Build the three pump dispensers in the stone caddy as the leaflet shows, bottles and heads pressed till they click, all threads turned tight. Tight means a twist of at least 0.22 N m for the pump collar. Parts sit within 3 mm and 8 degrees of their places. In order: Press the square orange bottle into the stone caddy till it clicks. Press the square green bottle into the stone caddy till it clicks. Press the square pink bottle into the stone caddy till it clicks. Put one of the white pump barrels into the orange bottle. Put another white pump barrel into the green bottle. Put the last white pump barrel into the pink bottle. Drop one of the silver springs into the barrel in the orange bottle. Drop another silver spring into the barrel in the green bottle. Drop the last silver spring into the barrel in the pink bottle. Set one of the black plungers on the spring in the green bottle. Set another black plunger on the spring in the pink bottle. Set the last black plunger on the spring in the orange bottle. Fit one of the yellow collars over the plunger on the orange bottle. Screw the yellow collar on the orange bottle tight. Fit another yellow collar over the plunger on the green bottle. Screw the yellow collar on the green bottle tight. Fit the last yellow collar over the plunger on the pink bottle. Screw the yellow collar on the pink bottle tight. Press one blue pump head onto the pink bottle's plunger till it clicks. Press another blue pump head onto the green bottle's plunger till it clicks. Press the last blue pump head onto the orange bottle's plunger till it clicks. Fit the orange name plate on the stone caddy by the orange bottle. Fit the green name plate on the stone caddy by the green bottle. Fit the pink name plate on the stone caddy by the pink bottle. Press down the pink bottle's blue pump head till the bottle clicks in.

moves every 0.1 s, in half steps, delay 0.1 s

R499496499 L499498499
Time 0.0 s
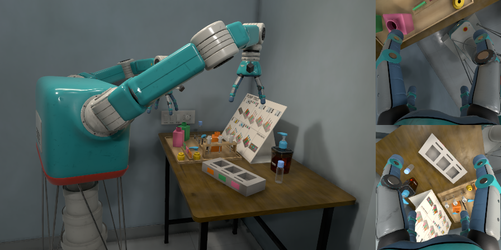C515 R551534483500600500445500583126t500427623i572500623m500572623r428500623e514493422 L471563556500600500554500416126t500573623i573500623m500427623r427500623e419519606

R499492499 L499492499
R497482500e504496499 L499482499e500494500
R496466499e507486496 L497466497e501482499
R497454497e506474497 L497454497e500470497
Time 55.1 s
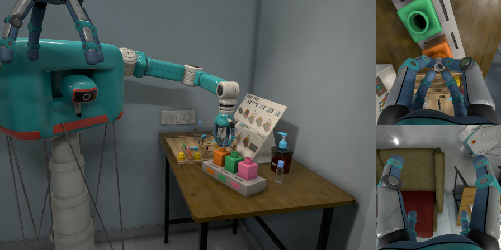C515 R451501354500600500553500585126t500427623i572500623m500572623r428500623e382469359 L536582506499600501444500417024t500520623i518500623m500482623r481500624e503521569

L501446562500488500500
L501460585499486499500t500503500r496500500
L502478598500484497500r499500500
L502486600501484499500
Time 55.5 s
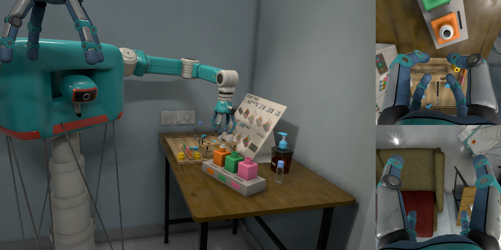C515 R451501354500600500553500585126t500427623i572500623m500572623r428500623e382469359 L537574523500600500453500412041t500527623i528500623m500473623r472500623e497513583

L502492598500486500500
L504500593499486499500
L504510582500488500500
L503518557500492500500
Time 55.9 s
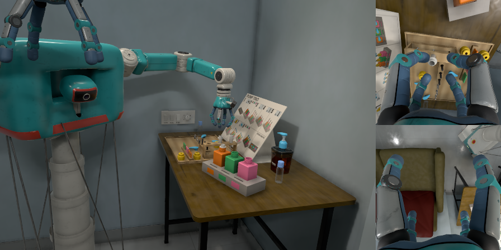C515 R451501354500600500553500585126t500427623i572500623m500572623r428500623e382469359 L538575543500600500462500407041t500527623i528500623m500473623r472500623e489506595

L502524530500494500500
L499514510
L497504503
hold
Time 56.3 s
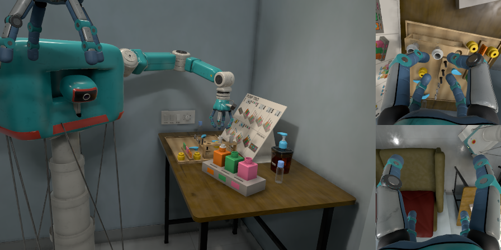C515 R451501354500600500553500585126t500427623i572500623m500572623r428500623e382469359 L538578547500600500465500406041t500527623i528500623m500473623r472500623e488506596

hold
L501512501t500496500i497500500m500503500r504500500
L503528503t500495500i496500500m500504500r505500500
L501540504t500495500i496500500r505500500
L500542503t500495500i496500500m500504500r505500500
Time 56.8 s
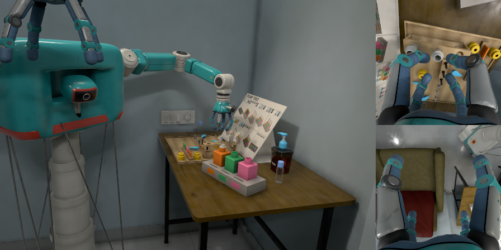C515 R451501354500600500553500585126t500427623i572500623m500572623r428500623e382469359 L539583547500600500465500406035t500523623i525500623m500475623r476500623e488509596

L500532500t500495500i496500500m500504500r505500500
L501520501t500495500i496500500m500504500r505500500
L499510501t500495500i496500500m500504500r506500500
Lt500495500i496500500m500504500r506500500
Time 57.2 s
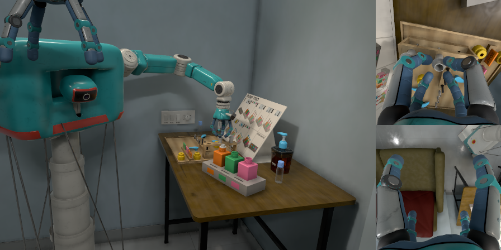C515 R451501354500600500553500585126t500427623i572500623m500572623r428500623e382469359 L539590548500600500465500406025t500518623i521500623m500479623r481500623e489512595

Lt500495500i496500500m500504500r506500500
Lt500495500i495500500m500504500r506500499
Lt500495500i495500500m500504500r506500499
Lt500500499i495500500m500504500r501500499
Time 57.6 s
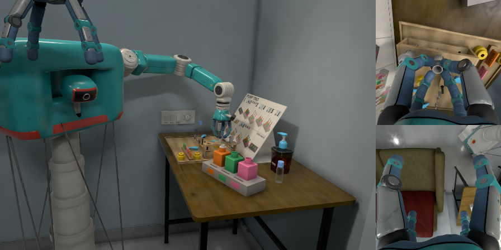C515 R451501354500600500553500585126t500427623i572500623m500572623r428500623e382469359 L539590548500600500465500406015t500512624i516500623m500484623r486500624e489512595

Lt500501499i495500500m500499500
Lt500495498i496500498m500504498r506500497
Lt500489496i489500494m500512494r515500493
Lt500486494i484500491m500517492r519500490
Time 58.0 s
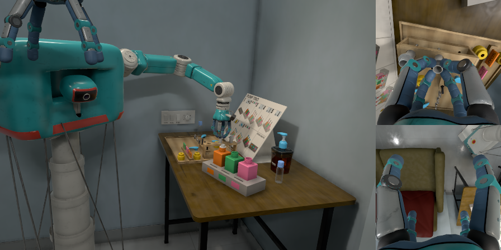C515 R451501354500600500553500585126t500427623i572500623m500572623r428500623e382469359 L539590548500600500465500406014t500512623i514500624m500485623r486500623e489512595

Li485500491m500516492r519500490
hold
Lr519500489
L500494500i486500492
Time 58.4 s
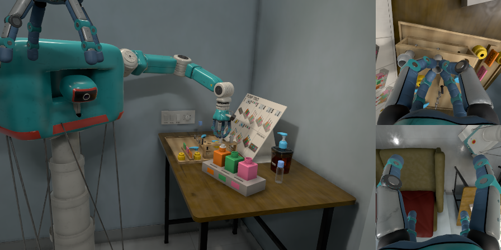C515 R451501354500600500553500585126t500427623i572500623m500572623r428500623e382469359 L539590548500600500465500406011t500510623i513500622m500486623r487500624e489512595

L500478500
L499456499
L497430500
L499410499
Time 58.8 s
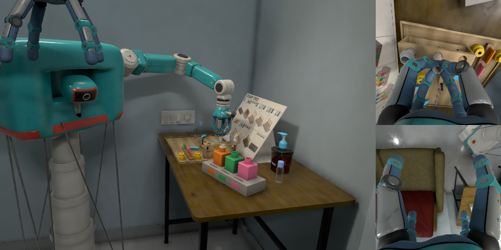C515 R451501354500600500553500585126t500427623i572500623m500572623r428500623e382469359 L539583547500600500465500406011t500510623i513500622m500485623r488500623e488507596

L498406487
L503410469
L505428441m499516491r517500490
L509452416
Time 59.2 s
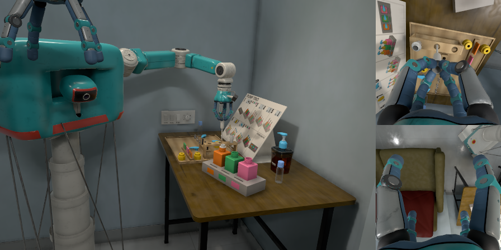C515 R451501354500600500553500585126t500427623i572500623m500572623r428500623e382469359 L540564543500600500465500406011t500510623i513500622m500485623r488500623e490503593

L512466402
L513472401
L512476402m499516491
L510476401m499516491
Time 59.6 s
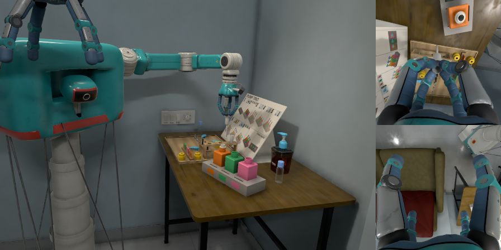C515 R451501354500600500553500585126t500427623i572500623m500572623r428500623e382469359 L542557521500600500465500406011t500510623i513500622m500485623r488500623e501508577

L510476401m499516491
L510480404m499516491
L511494409m498516491
L509512422m498516491
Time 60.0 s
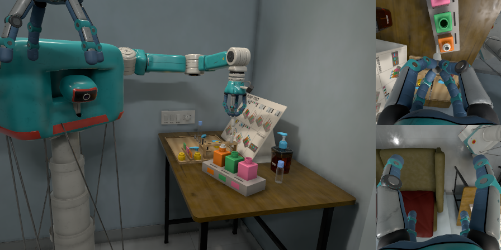C515 R451501354500600500553500585126t500427623i572500623m500572623r428500623e382469359 L545553499500600500465500406011t500510623i513500622m500485623r488500623e507510558

L507524453m498516491
L501530482m498516491
L499518499m498516491
L499504501m498516491
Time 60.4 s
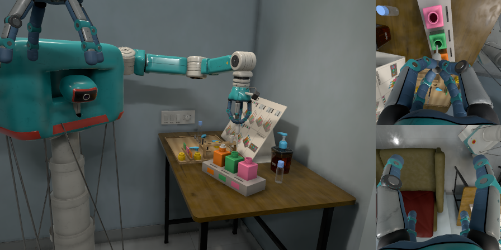C515 R451501354500600500553500585126t500427623i572500623m500572623r428500623e382469359 L546559490500600501465501406011t500510623i513500622m500485623r488500623e508513551

Lm498516491
Lm498516491
Lm498516491
Lm498516491
Lm498516491
L497496503m498516491
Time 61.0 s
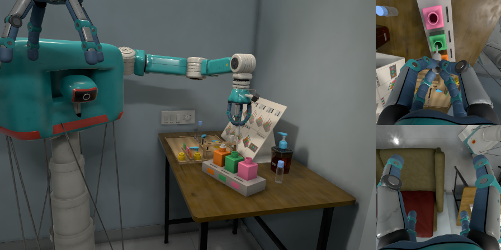C515 R451501354500600500553500585126t500427623i572500623m500572623r428500623e382469359 L546559490500600500465500406011t500510623i513500622m500485623r488500623e508513552

Lm498516491
Li487500493m498516491
Lm498516491
Lm498516491
L499498501500502503500m498516491
L497500500501502507500m498516491
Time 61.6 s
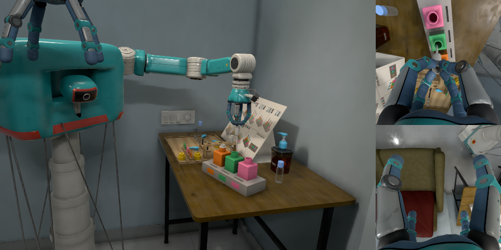C515 R451501354500600500553500585126t500427623i572500623m500572623r428500623e382469359 L546559490500600500465500406011t500510623i513500622m500485623r488500623e508513552

L497502500504500507500t499489493m498516491
L499502501t499489493m498516491
L499510501m498516491
L499524501t499489494m497516491
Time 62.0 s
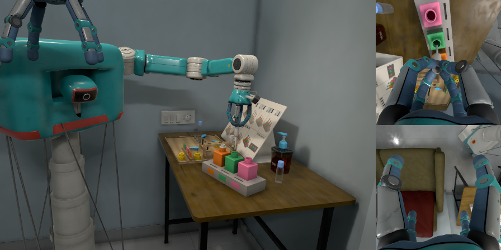C515 R451501354500600500553500585126t500427623i572500623m500572623r428500623e382469359 L546560490496600502465501407011t500510623i513500622m500485623r488500623e508513550

L499540501t499489494m497516491
L499550501t499489494m497516491
L499554501t499489494m497516491
L499556501t499489494m497516491
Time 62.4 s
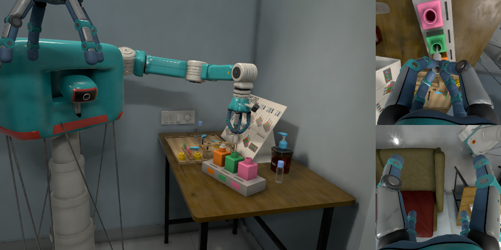C515 R451501354500600500553500585126t500427623i572500623m500572623r428500623e382469359 L546570490496600502464501407011t500510623i513500622m500485623r488500623e508518550

L500554500t499489494m497516491
L499552501t499489494m497516491
L499542501t499489494m497516491
L499530501t499489494m497516491
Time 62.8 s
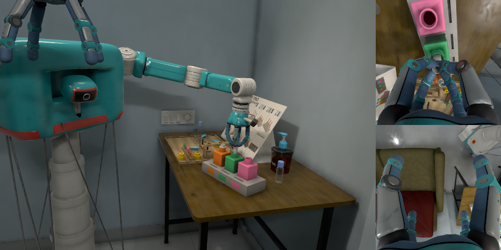C515 R451501354500600500553500585126t500427623i572500623m500572623r428500623e382469359 L546583491496600502464501407011t500510623i513500622m500485623r488500623e507524549

L499516501t499489494m497516491
Lt499489494m497516491
Lt499489494i487499493m497517491
Lt499489494i487499493m497516491
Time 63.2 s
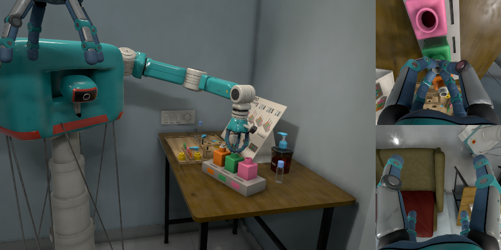C515 R451501354500600500553500585126t500427623i572500623m500572623r428500623e382469359 L546586490496600502464501407011t500510623i513500622m500486623r488500623e506525549

Lt499489494i487499493m497516491
L499498501t500494497i493500497m498509496r509500495
L500500500t500500499i499500500m500501500r501500500
Lt500502500i501500500m500499500r499500500
L497498500t500502500i503500500m500497500r498500500
L499486501t500503500i504500500m500496500r497500499
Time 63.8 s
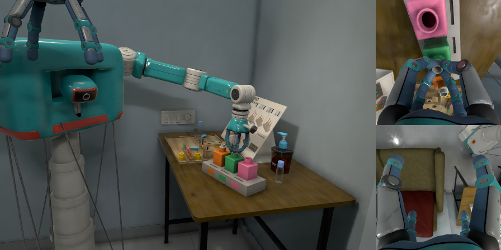C515 R451501354500600500553500585126t500427623i572500623m500572623r428500623e382469359 L546586490496600502464501407015t500512623i514500622m500484623r486500624e506525549

L499468501t500509500i509500500m500492500r492500499
L499452516500494500500t500514500i514500501m500487500r487500500
L500446542499486499500i510500501m500491500
L505454569499482499500m500495500
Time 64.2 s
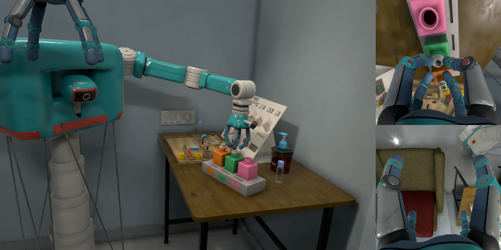C515 R451501354500600500553500585126t500427623i572500623m500572623r428500623e382469359 L546579493496600502467501405035t500523623i524500623m500475623r477500623e507521554

L506472588500478497500i502500500
L506484596500478497500t500501500
L508490598499478499500
L506492596499478499500
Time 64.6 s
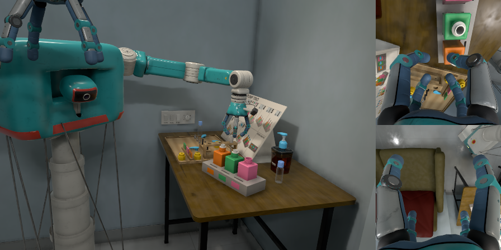C515 R451501354500600500553500585126t500427623i572500623m500572623r428500623e382469359 L548574512498600501483501401042t500527623i527500623m500472623r473500623e503517570

L506492596501478499500
L508494595500478497500
L508494598499478499500
L506500593499480499500
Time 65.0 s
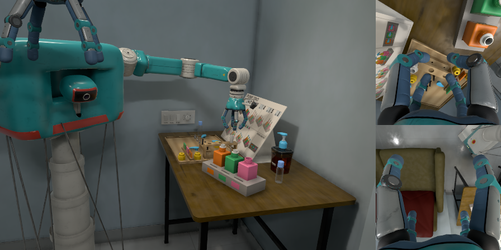C515 R451501354500600500553500585126t500427623i572500623m500572623r428500623e382469359 L550573533499600500500500400042t500528623i527500623m500472623r472500623e497512584

L508508583499482499500
L505516564501486499500
L502522538501490499500
L500520517500496500500
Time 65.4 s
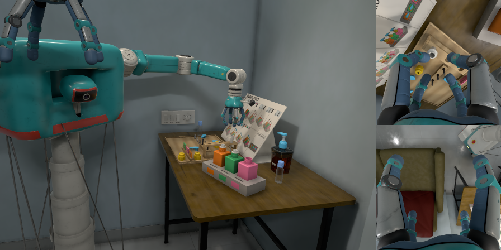C515 R451501354500600500553500585126t500427623i572500623m500572623r428500623e382469359 L552576550500600500513500401042t500528623i527500623m500472623r472500623e492511591

L500508506
hold
hold
hold
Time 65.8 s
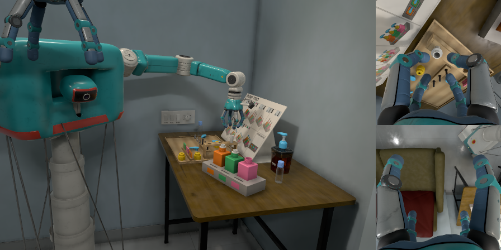C515 R451501354500600500553500585126t500427623i572500623m500572623r428500623e382469359 L552578551500600500514500401042t500528623i527500623m500472623r472500623e492511591

hold
hold
L499498499
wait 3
L501512504t500495500i495500500m500505500r506500500
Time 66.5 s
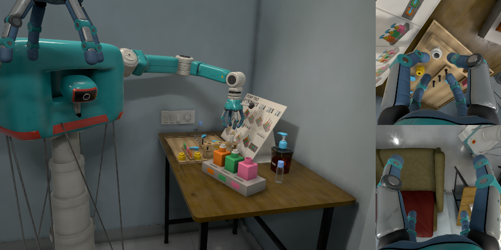C515 R451501354500600500553500585126t500427623i572500623m500572623r428500623e382469359 L552578550500600500514500401042t500528623i527500623m500472623r472500623e492511590

L503528506
L503540503t500495500i495500500r506500500
L501542501t500495500i495500500m500505500r506500500
L500534503t500495500i495500500m500505500r506500500
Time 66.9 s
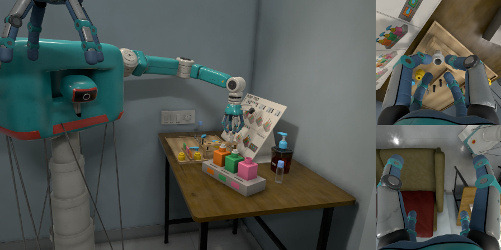C515 R451501354500600500553500585126t500427623i572500623m500572623r428500623e382469359 L553586551500600500514500401031t500521623i522500623m500477623r479500624e493516589

L500522503t500495500i495500500m500505500r506500500
L499508501t500495500i494500500m500505500r506500500
Lt500495500i494500500m500505500r506500500
Lt500495500i494500500m500505500r506500500
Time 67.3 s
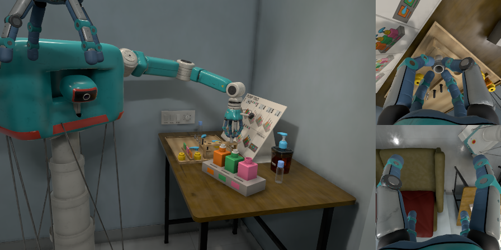C515 R451501354500600500553500585126t500427623i572500623m500572623r428500623e382469359 L553590551500600500514500401019t500515623i516500624m500483623r486500624e493517589

Lt500495500i494500500m500505500r507500500
Li499500499m500505500r502500499
Lt500497498i494500497m500504498r507500496
Lt500491495i485500492m500513493r516500491
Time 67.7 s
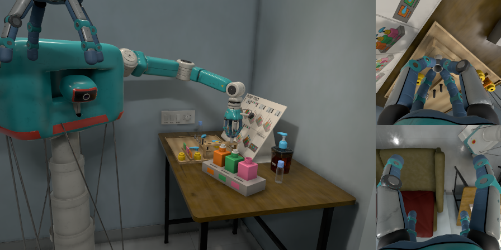C515 R451501354500600500553500585126t500427623i572500623m500572623r428500623e382469359 L553590551500600500514500401013t500513624i514500624m500486624r487500624e493517589

Lt500485491i477500487m500520487r523500486
Lt500484490i475500485m500522486r526500483
Li476500485
Lt500485491i477500485r527500482
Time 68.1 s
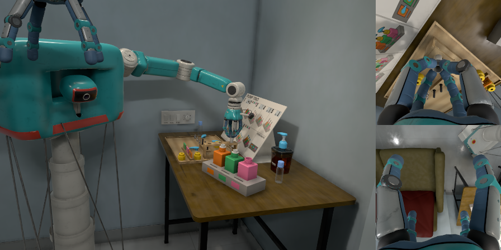C515 R451501354500600500553500585126t500427623i572500623m500572623r428500623e382469359 L553590551500600500514500401011t500511623i513500623m500487623r487500624e493517589

Lr526500483
L500494500
L500476500
L499452501
L499426501
L500406497
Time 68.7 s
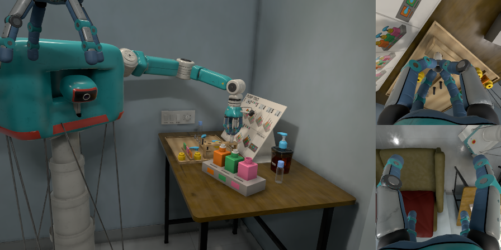C515 R451501354500600500553500585126t500427623i572500623m500572623r428500623e382469359 L553583551500600500514500401011t500511623i512500623m500487623r487500624e493513590

L497402480t500488493i481500489m499519489r524500485
L498412456t500490495i484500492m499515492r521500488
L502436429
L505460407m499515491
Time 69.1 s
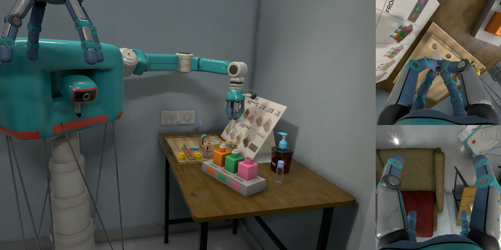C515 R451501354500600500553500585126t500427623i572500623m500572623r428500623e382469359 L553563544500600500514500401011t500511623i512500623m500487623r488500624e495507586

L503474397t500489494m499515491r519500488
L503478394
L505478395
L505478395
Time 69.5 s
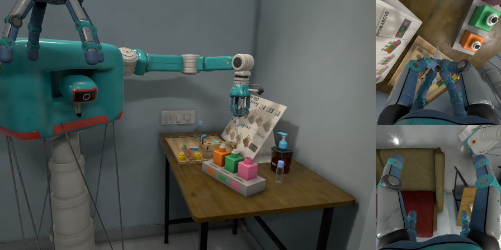C515 R451501354500600500553500585126t500427623i572500623m500572623r428500623e382469359 L554558521500600500514500401011t500512623i513500624m500487623r489500624e504510570

L503480394
L503480394
L503480394
L505482395
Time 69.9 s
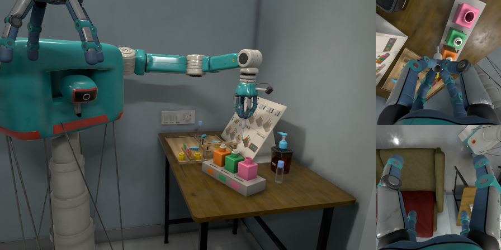C515 R451501354500600500553500585126t500427623i572500623m500572623r428500623e382469359 L555554497500600500514500401011t500512623i513500624m500487623r489500623e509509549

L506496402
L504512414i482500490m499515492r518500490
L501526448
L500532480
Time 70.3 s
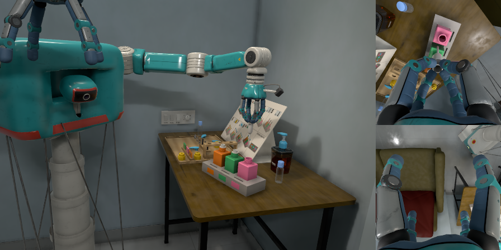C515 R451501354500600500553500585126t500427623i572500623m500572623r428500623e382469359 L556555477500600500514500401011t500512623i513500624m500487623r489500624e508509530

L500522497
hold
hold
hold
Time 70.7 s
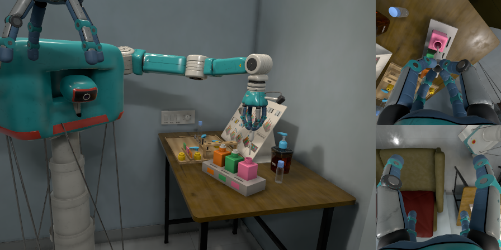C515 R451501354500600500553500585126t500427623i572500623m500572623r428500623e382469359 L557559476500600500514500401011t500512623i513500624m500487623r489500624e508511529

hold
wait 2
L497496503
hold
hold
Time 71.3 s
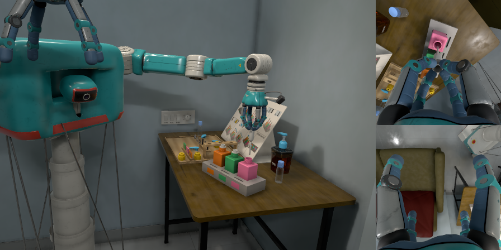C515 R451501354500600500553500585126t500427623i572500623m500572623r428500623e382469359 L557559476501600500514500401011t500512623i513500624m500487623r489500624e508511530

hold
L499500501500500503500
L499504501501500507500
L499516501
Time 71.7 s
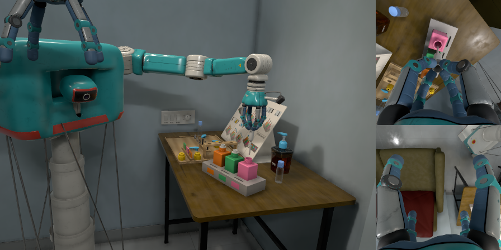C515 R451501354500600500553500585126t500427623i572500623m500572623r428500623e382469359 L557560476499600500514501401011t500512623i513500624m500487623r489500624e508511528

L499532501
L499546501
L499552501
L499556501
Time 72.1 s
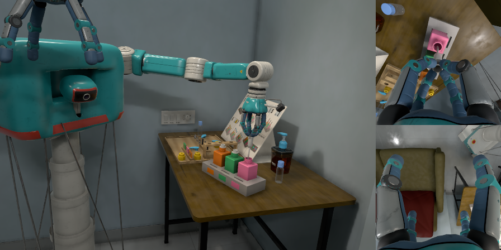C515 R451501354500600500553500585126t500427623i572500623m500572623r428500623e382469359 L556568476497600501514501401011t500512623i513500624m500487623r489500624e507515528

L500556500
L500554500
L499550501
L499538501
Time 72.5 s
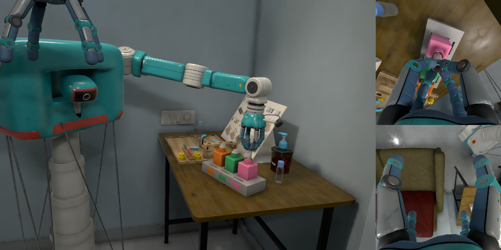C515 R451501354500600500553500585126t500427623i572500623m500572623r428500623e382469359 L557581476497600501514501401011t500512623i513500624m500487623r489500624e506521526

L499524501
hold
L499500501
hold
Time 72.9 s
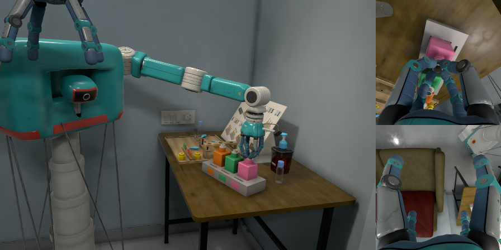C515 R451501354500600500553500585126t500427623i572500623m500572623r428500623e382469359 L557586476497600501514501401011t500512623i513500624m500487623r489500624e505523525

hold
L499498501t500494497i491500495m500508496r509500495
Lt500501500i499500500m500501500r501500500
Lt500502500i501500500m500499500r499500500
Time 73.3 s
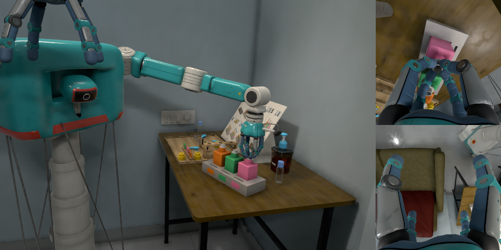C515 R451501354500600500553500585126t500427623i572500623m500572623r428500623e382469359 L557586476497600501514501401013t500512623i513500624m500486623r488500624e505523525

L499492501t500503500i503500500m500497500r498500500
L499476501t500503499i504500499m500496499r497500499
L496456507t500507500i508500500m500492500r491500499
L486452537500506500500t500510500i510500500m500491500r489500499
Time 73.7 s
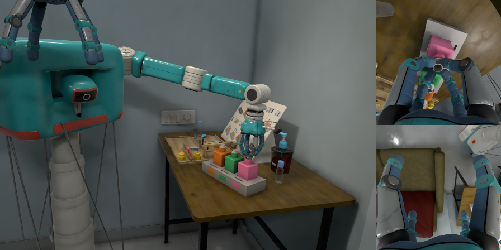C515 R451501354500600500553500585126t500427623i572500623m500572623r428500623e382469359 L556581477497600501514501401021t500517623i518500623m500482623r484500623e506521527

L475462568500510500500i507500500
L470484588499512499500t500504500
L467500596499512499500r498500500
L465510598500512500500
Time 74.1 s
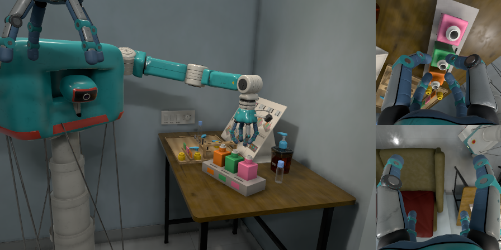C515 R451501354500600500553500585126t500427623i572500623m500572623r428500623e382469359 L551577494499600501505501400036t500525623i524500623m500475623r475500623e507520552

L465512598500512500500
L464512596500512500500
L465512598500512500500
L467512596499512501500
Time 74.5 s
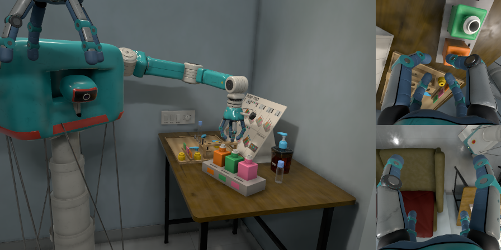C515 R451501354500600500553500585126t500427623i572500623m500572623r428500623e382469359 L543581516499600501496501400036t500525623i524500623m500475623r475500623e501518574

L467512596500512500500
L467512596500512500500
L465512598500514500500
L467512596500512500500
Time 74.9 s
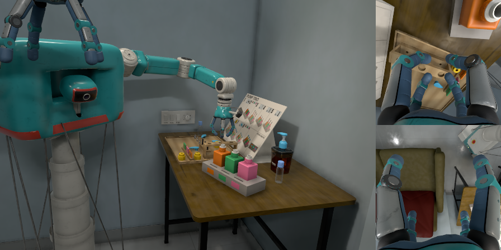C515 R451501354500600500553500585126t500427623i572500623m500572623r428500623e382469359 L536584538499600500486500401036t500525623i524500623m500475623r475500623e491512592

L468512595500512500500
L467512596500512500500
L467512596499512499500
L467512596499512499500
